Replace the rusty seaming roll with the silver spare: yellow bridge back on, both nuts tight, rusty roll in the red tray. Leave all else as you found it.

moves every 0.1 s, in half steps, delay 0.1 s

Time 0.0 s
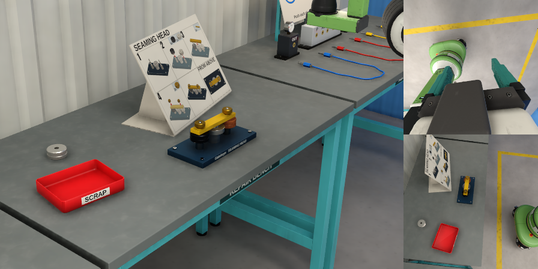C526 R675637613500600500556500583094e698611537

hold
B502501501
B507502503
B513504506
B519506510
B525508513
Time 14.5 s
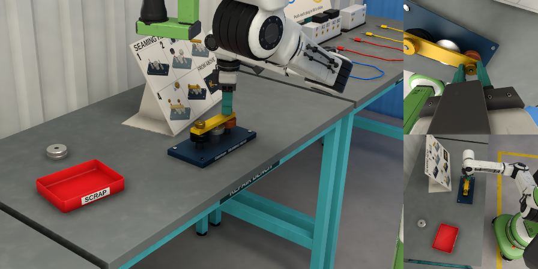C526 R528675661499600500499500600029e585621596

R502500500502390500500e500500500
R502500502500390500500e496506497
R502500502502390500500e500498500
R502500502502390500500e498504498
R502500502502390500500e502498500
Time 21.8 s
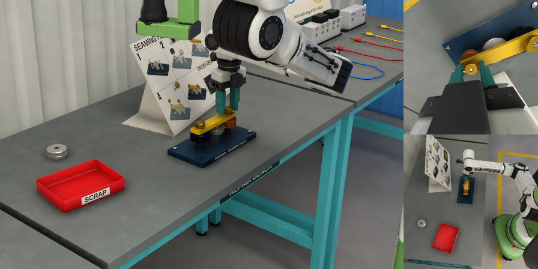C526 R528675661500600500420500440040e585621596

hold
hold
R500498500500548500500
R500498500500594500500
R498500500500614500500e474544486
R500500500500616500500
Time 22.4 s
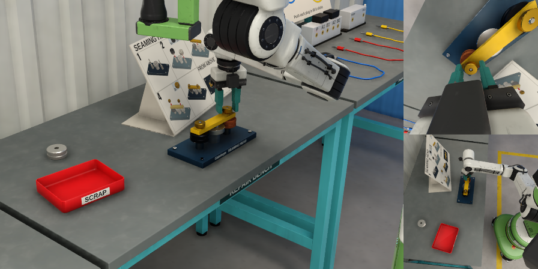C526 R528675661500600500401500490040e582626595

R500500498500616500500e468546485
R500500500500616500500
R498500500500616500500
R500500500500616500500e459540487
R500500500498616500500
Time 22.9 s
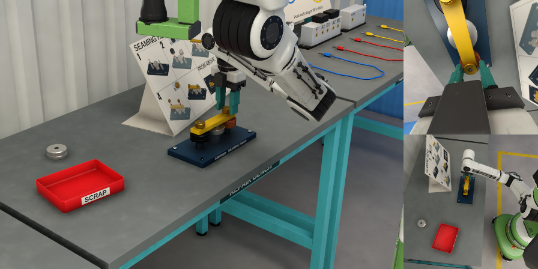C526 R528675661500600500435499576040e575635592

R500500500498616500500
R502500500500616498500e457534491
R500500498500616500500e465528490
R498500498500616500500e485512495
R502500500500618500500e498500500
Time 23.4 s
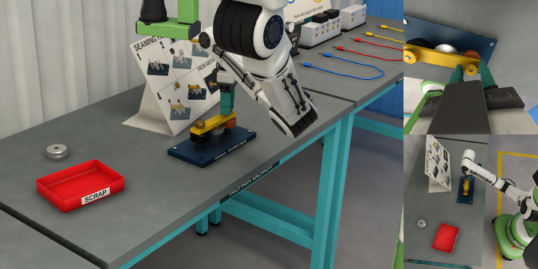C526 R528675661500600500536500593040e565644589

R500500500500616500500e500500502
R500500500500616500500e500500502
R498498500500616500500e500500502
R500498500500616500500e500498502
R500500500500616500500e500498500
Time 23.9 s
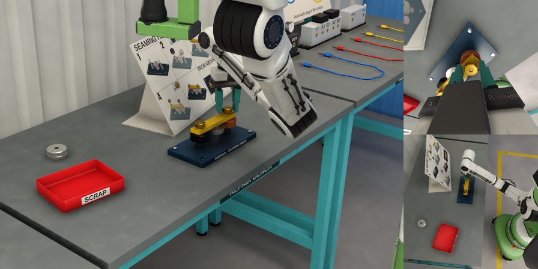C526 R528675661500600500599500514040e564645589

R500500500500616502500e500500500
R500500500500616502500e500500500
R500500500500610500482e502500500
R500500500500574500500e506496501
R500500500500532500500
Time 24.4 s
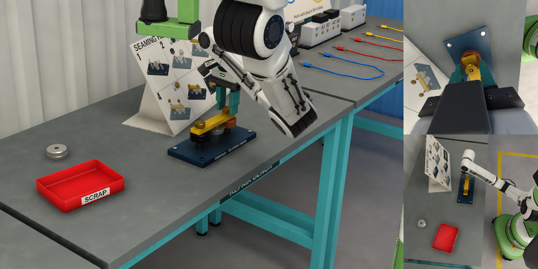C526 R528675661500600500564500423040e564644589

R500498500500504500500e514492502
R500498500500488500500e525482506
R498498502500448500500e562446518
R498498502500406500500e573430522
R500498500500386500492
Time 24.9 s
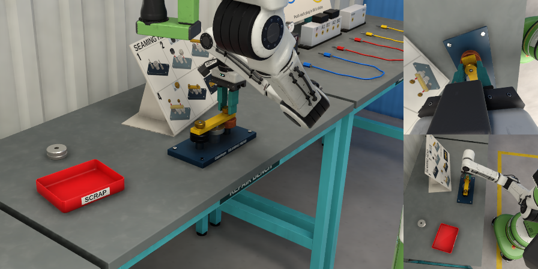C526 R528675661500600500576500436029e571639591

R500500500500384500500
R500500500500386500500e525468510
R500500500500388500500
R500498500500386500500
R500500500500386500500
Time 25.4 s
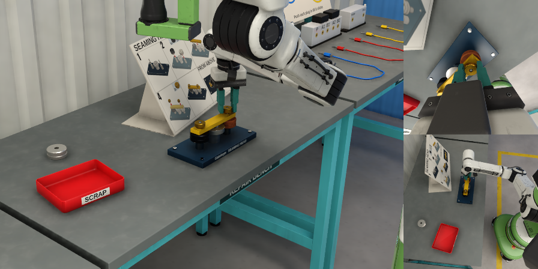C526 R528675661500600500590500544029e583625595

R500500500500388500500e515470508
R500500500500388500500e506490501
R500500500500388500500e500500500
R500500500500390500500e500498500
R502500500500390500500e504492503
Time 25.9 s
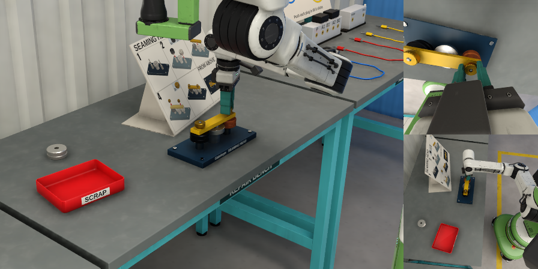C526 R528675661500600500509500600029e585621596

R502500500500390500500e502498500
R502500500500390500500e500500500
R500500502500390500500e496504499
R502498502500390500500e500498502
R500498502500390500500e498504500
